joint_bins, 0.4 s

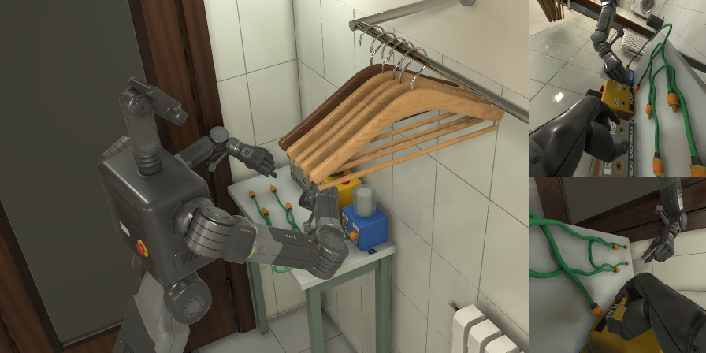R joints 55 17 -73 74 73 -38 -71, 544 54 871, 56 13 -82, -23 97 0, 21, tips 15 22 124, 15 72 125, 6 44 74, -10 40 65, -21 39 60. L joints 22 36 -6 76 94 -68 -104, 532 299 907, 55 -24 -80, -7 94 -33, 19, tips 15 -23 124, 15 -70 125, 6 -44 75, -10 -40 66, -22 -39 60. Torso joints 372. Base. Camera -486 -1259 2163, 45 70 -56, 80 -59 -10

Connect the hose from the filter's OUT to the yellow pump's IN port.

123 126 128 121 130 133 120 41 128 131 128 128 125 128 128 128 128 128 128 128 128 128 128 128 128 128 128 128 128 128 50 128 128 128 128 128 128 128 128 128 128 128 128 128 128 128 128 128 128 128
